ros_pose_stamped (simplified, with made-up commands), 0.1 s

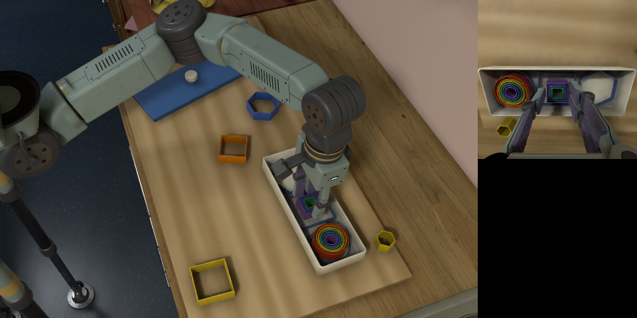R 694 -260 963, 0 0 -100, -3 100 0, 42. Base. Camera 402 -672 1727, 21 56 -80, 94 -34 1
pose: {position: {x: 0.6940, y: -0.2605, z: 0.9628}, orientation: {x: 0.015, y: -1.000, z: 0.000, w: 0.002}}
gripper: {position: 0.0415}
base: {forward: 0.0000, left: 0.0000, turn_left: 0.000}

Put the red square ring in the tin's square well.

pose: {position: {x: 0.6917, y: -0.2522, z: 0.9798}, orientation: {x: 0.028, y: -1.000, z: 0.000, w: 0.002}}
gripper: {position: 0.0410}
base: {forward: -0.0001, left: 0.0001, turn_left: 0.000}
